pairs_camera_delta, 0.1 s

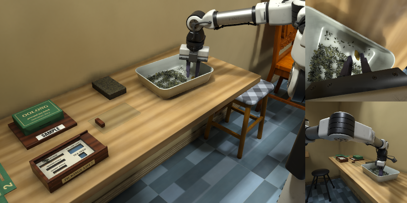R 164 -112 1168, 1 82 57, 97 13 -19, 24. Base. Camera 1375, -1 -82 -57

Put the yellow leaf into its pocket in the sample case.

position x=+4 y=+2 z=+2 rotation rx=+0.0 ry=-0.5 rz=-0.3 grip=-6 | base forward=+0 left=+0 turn_left=+0.0
